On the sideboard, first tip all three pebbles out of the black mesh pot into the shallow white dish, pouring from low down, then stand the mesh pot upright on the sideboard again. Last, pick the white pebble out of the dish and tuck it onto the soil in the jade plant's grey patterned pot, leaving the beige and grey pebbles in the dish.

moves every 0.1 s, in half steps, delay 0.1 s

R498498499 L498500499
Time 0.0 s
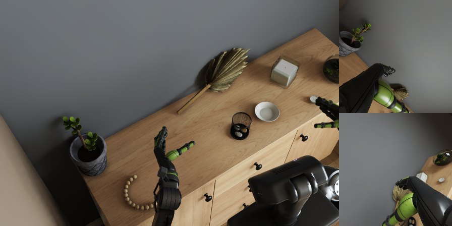C555 R625816469404495529529499596096t515488623i521606624m504606625r487607622l472604602e664856365 L496803437558497581579481442096t515512623i521394624m504394625r487393622l472396602e473864346

R490506504502498496500
R477518514505496493500
R461534525508492490500
R449546533509490484500
R443554539510488480500
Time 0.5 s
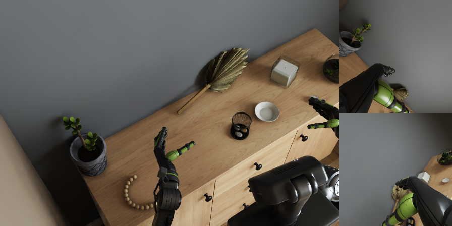C555 R619822473403499524524494597096t515488623i521606624m504606625r487607622l472604602e663858369 L496803437558497581579481442096t515512623i521394624m504394625r487393622l472396602e473864345

R439560542510488476500
R438562545509488473500
R440560546507488473500
R441560549505490472500
R442560552502490470500
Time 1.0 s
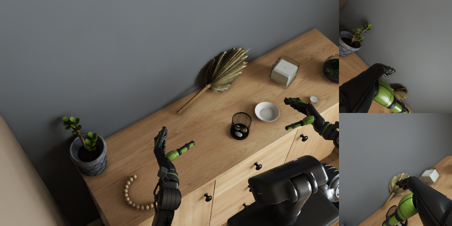C555 R601841486403523512508481598096t515488623i521606624m504606625r487607622l472604602e663862388 L496803437558497581579481442096t515512623i521394624m504394625r487393622l472396602e473864345

R444558552498490469500
R446556551497490466500
R448548548493490465500
R453540541489490465500 L498498499
R461530531485492468500
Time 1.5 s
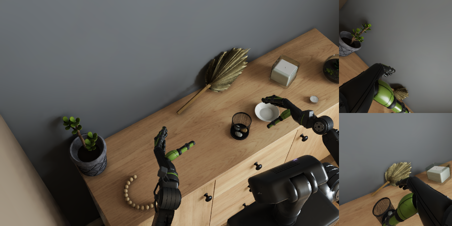C555 R586858499415552499491486599096t515488623i521606624m504606625r487607622l472604602e667856412 L496803438558497581579481442096t515512623i521394624m504394625r487393622l472396602e473864346

R467522523486492472500
R475512513488494478500
R483506504490496483500
R492502499494498489500
hold
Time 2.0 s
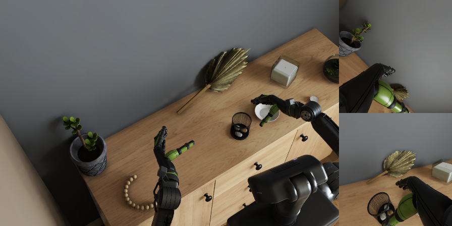C555 R581862503426567488484500599096t515488623i521606624m504606625r487607622l472604602e666850426 L496803438558497581579481442096t515512623i521394624m504394625r487393622l472396602e473864346

hold
R499496497500500500500
hold
R497500497t500501500i500499500r500498500l500499501
R487508495t500507502i500496501m500498500
R477518493t500502500i500499500m500499500
